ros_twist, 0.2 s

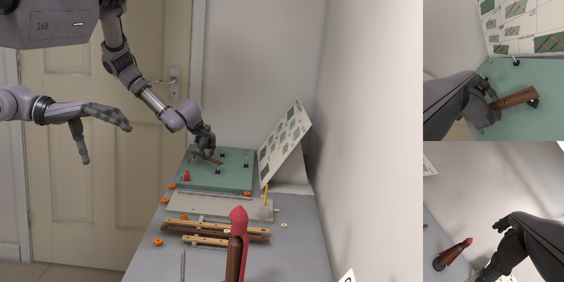R 351 -149 346, 70 8 -71, 60 48 64, 96, tips 15 -12 123, 26 105 124, 5 106 125, -16 106 122, -40 102 103. L 206 598 64, 0 1 -100, -11 -99 -1, 7, tips 15 -32 124, 22 -62 125, 5 -45 63, -12 -43 56, -28 -40 51. Base. Camera 1010 -917 690, -44 84 -31, 88 48 6

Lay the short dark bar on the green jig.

right_twist: {linear: {x: 0.000, y: 0.000, z: 0.000}, angular: {x: 0.00, y: 0.00, z: 0.00}}
right_gripper: {position: 0.096}
right_thumb: {thumb_x: 0.000, thumb_y: 0.000, thumb_z: 0.000}
right_index: {index_x: 0.000, index_y: 0.000, index_z: 0.000}
right_middle: {middle_x: 0.000, middle_y: 0.000, middle_z: 0.000}
right_ring: {ring_x: 0.000, ring_y: 0.000, ring_z: 0.000}
right_little: {little_x: 0.000, little_y: 0.000, little_z: 0.000}
left_twist: {linear: {x: -0.001, y: 0.000, z: -0.069}, angular: {x: 0.00, y: 0.00, z: 0.00}}
left_gripper: {position: 0.000}
left_thumb: {thumb_x: 0.000, thumb_y: 0.000, thumb_z: 0.000}
left_index: {index_x: 0.000, index_y: 0.000, index_z: 0.000}
left_middle: {middle_x: 0.000, middle_y: 0.000, middle_z: 0.000}
left_ring: {ring_x: 0.000, ring_y: 0.000, ring_z: 0.000}
left_little: {little_x: 0.000, little_y: 0.000, little_z: 0.000}
cmd_vel: {linear: {x: 0.000, y: 0.000}, angular: {z: 0.00}}
